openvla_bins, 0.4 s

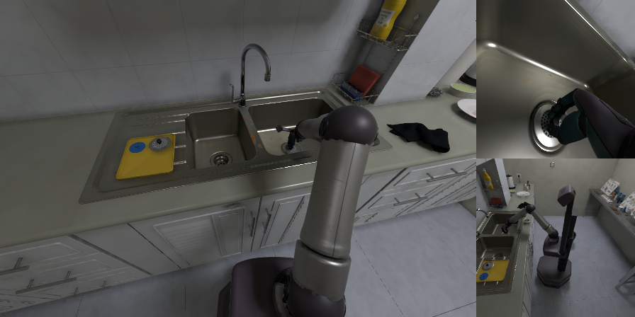R 278 -66 933, 0 67 75, 20 -73 65, 10, tips 14 33 124, 24 55 125, 5 61 126, -10 43 56, -22 42 51. Base. Head 2 48. Camera 1335, 0 -67 -75

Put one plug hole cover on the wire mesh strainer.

128 128 128 128 128 128 88 129 118 128 128 140 128 128 137 128 128 127 131 127 127 130 128 128 128 128 128
